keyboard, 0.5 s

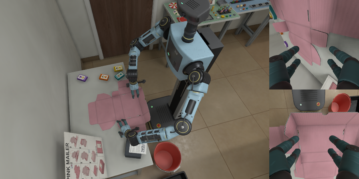R -14 1094 651, 4 100 -5, 23 -6 -97, 71, tips 18 -44 131, 19 44 131, -19 44 131, -19 -44 131. L -111 1153 393, -44 69 58, 12 69 -72, 71, tips 19 44 131, 19 -43 131, -19 -44 131, -19 43 131. Base. Camera 2016, -1 85 53, 100 1 0

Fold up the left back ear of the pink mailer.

R> d2 f83 s9 i1 q1 j1
